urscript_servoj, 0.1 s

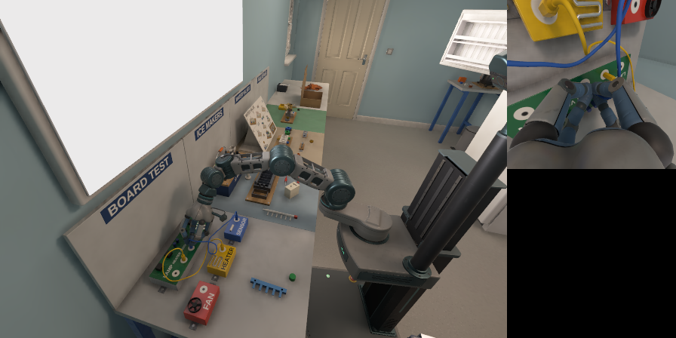R joints 21 -25 56 54 -43 43 15, 771 160 77, 23 52 -82, 84 32 44, 3, tips 0 -7 156, 9 0 156, 0 16 157, -10 0 156. Torso joints 541. Base. Camera 482 713 824, 8 -82 -57, -99 -11 2
servoj([0.3717, -0.4397, 0.9850, 0.9341, -0.7547, 0.7500, 0.2616])
rq_move(250)
set_thumb([0.000, -0.007, 0.156])
set_index([0.009, 0.000, 0.156])
set_middle([0.000, 0.016, 0.157])
set_ring([-0.010, 0.000, 0.156])
set_torso([0.541])
set_base([0.000, 0.000, 0.0000])

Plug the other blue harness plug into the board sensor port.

servoj([0.3679, -0.4422, 1.0061, 0.9327, -0.7357, 0.7391, 0.2450])
rq_move(255)
set_thumb([0.000, 0.026, 0.128])
set_index([-0.036, 0.000, 0.110])
set_middle([0.000, -0.034, 0.110])
set_ring([0.034, 0.000, 0.112])
